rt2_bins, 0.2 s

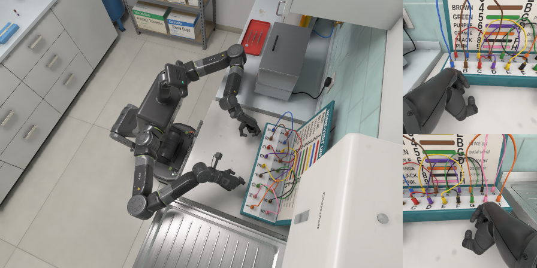R 567 -218 64, 22 54 -81, 94 -34 3, 11, tips 17 29 106, 18 66 108, 7 43 74, -10 40 66, -22 39 60. L 564 2 62, 24 -54 -81, -93 -36 -3, 12, tips 17 -28 106, 18 -66 107, 6 -43 74, -10 -40 66, -21 -39 60. Base. Camera 593 -551 1222, -21 38 -90, 93 36 -7

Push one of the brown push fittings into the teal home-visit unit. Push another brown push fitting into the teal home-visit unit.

0 128 125 126 128 127 129 226 128 128 128 128 128 128 128 128 128 128 128 128 128 128 128 127 127 127 128 128 128 224 128 128 128 128 128 128 128 128 128 128 128 128 128 128 128 128 128 128
